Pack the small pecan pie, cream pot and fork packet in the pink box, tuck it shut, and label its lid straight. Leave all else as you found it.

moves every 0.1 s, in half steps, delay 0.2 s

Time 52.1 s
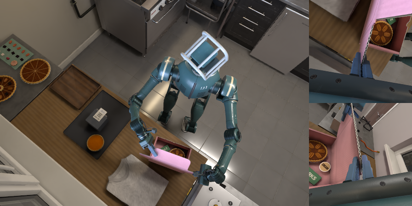C567 R514803293555540427479422441010e478831389 L575828270465593511527499596002e632801323

hold
hold
hold
R502498501488500504504 L501502503503500499500
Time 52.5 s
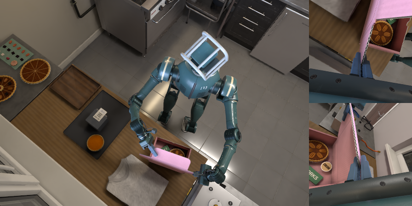C567 R514804293555541428479423440005e478831389 L575828269464593510526500596002e633801323

R502500501476500507500 L501504504505500498500
R504500501472500507500
R504502501472500507500
R506502502469500510500
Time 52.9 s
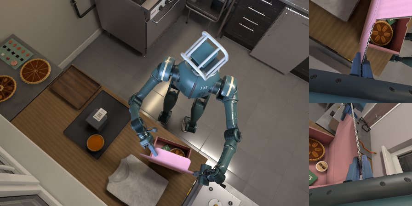C567 R515804294554535423482416450009e478835392 L575828270465593511526499597002e632801323

R506504502464500511500
R504506501462500512500
R504506501462500512500
R503506499462500512500
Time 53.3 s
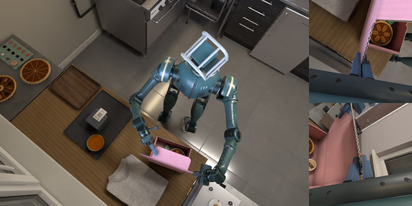C567 R515805294551520416489405471009e479842397 L575828270464593511526498597002e632801323

R503506499464500513527e520536522
R503504499473500510500
R504506499488500504500
R503504497510500497500
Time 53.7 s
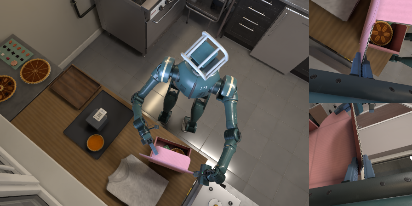C567 R515805295550503414498400495024e482849402 L575828270465593511526498596002e632801323

R503500497527500490500
R501496496536500487500
R499498497538500488500
R499496497536500487500
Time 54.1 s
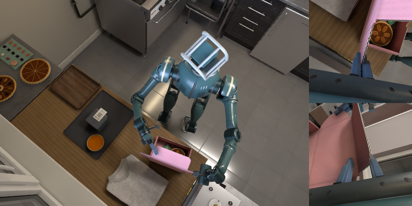C567 R515805294551513415492402480036e480845399 L575828270465593511527498596002e632801324

R499496496536500487500
R498496495536500487500
R496494499536500487500
R485484512534500489500
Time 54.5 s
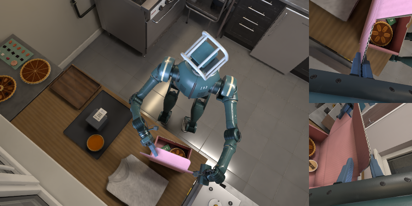C567 R515804294553531421483413454036e478837393 L575828270465593512527498596002e632800323

R472474526531500490497
R455470537531502492500e479458495
R446472538531504496500e478454496
R451488523534506501500
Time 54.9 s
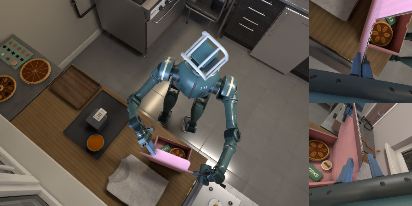C567 R509799299556545430476428435033e475828390 L575828270465593512526498596002e632800324

R456502504536510506500
R462512495536510506500
R462512495536510506500
R462512495535510508500
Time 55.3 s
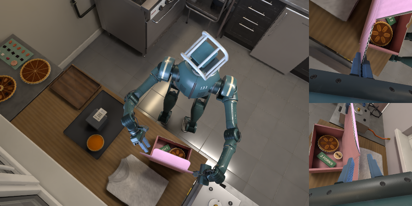C567 R500799301551563441473447420033e472816387 L575828270465593512526498596002e632800324

R463510497537510509500
R460516499537510509500
R460524499535508508500
R457542502535506508500
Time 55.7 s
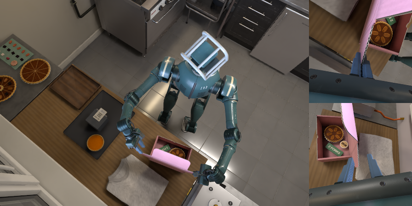C567 R491801301543580458470469410033e474804382 L575828270465593512526498596002e632800324

R456558505538504507500
R457572506536504506500
R469576504531502507500
R497558497520500505500
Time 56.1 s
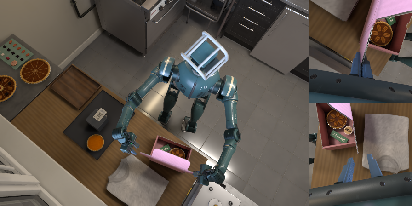C567 R483813302538590480468493406033e479796378 L575828270465593512526498596002e632800324

R524532492508500503500
R522514491
hold
hold
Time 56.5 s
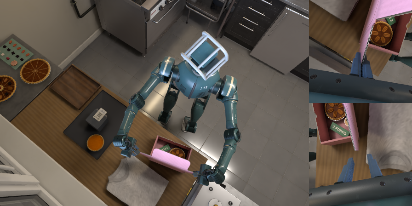C567 R485822301536593489468501405033e483797375 L575828270465593512526498596002e632800324

hold
R522508497500502500484
R543518494503506499467
R547520493503506499500
R540516495502506501500
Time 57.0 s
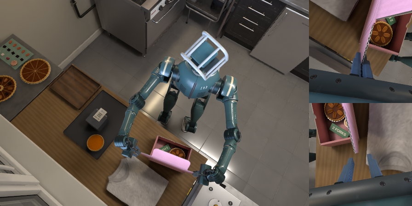C567 R488823300536593488467501406027e483800375 L575828270465593512526498596002e632800323

R523510500500506500500 L501504503503500499500
R508504501500506500500 L503502503504500499500
R504502501501504498500
R504502501501506498500 L501502504503496499500
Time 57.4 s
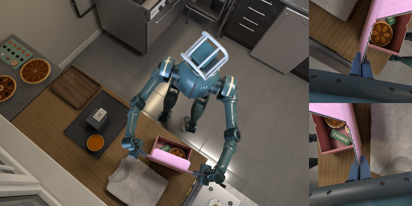C567 R494825300535593487462502408002e483803375 L575828270465593512526498596002e632800323

R505502504498514499500 L500502506503490499500
R506502506498522499500 L499502508503486499500
R509502510500530500500 L499502510503478499500
R511502510500534500500e472516524 L499502515503470499500
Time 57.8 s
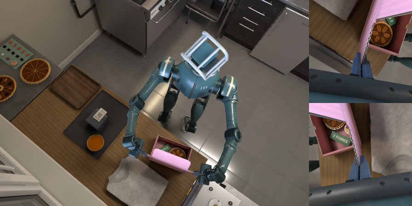C567 R495825301534593485454502411002e481806377 L575828271465593511522497598002e635802324

R513502511498536499500e466510530 L498502516503464499500
R513502511500538500500 L498502518503462499500
R516502510500538500500 L496502518503462499500
R516502508500538500500 L496502518503462499500
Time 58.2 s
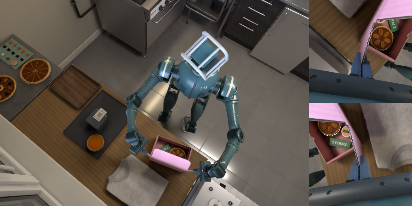C567 R496825303528593477433502426002e475809382 L576828274464593502499497600002e641807324

R516502508499538502500 L493502519502462501500
R516502508499538502500 L493502519502462501500
R515502505499538502500 L492502516503462499500
R516502503500538500500 L490502516503462499500
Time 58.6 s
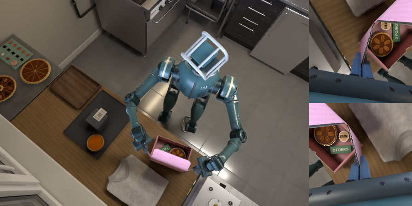C567 R499825306520593470415501448002e473812385 L575828277465593492471498596002e646810325

R516502503500538500500 L488502515503462499500
R516502503499538502500 L488502515502462501500
R516502502501538503500e501490496 L488502515502462501500
R517502500501538503500e505486491 L487500512503462499500
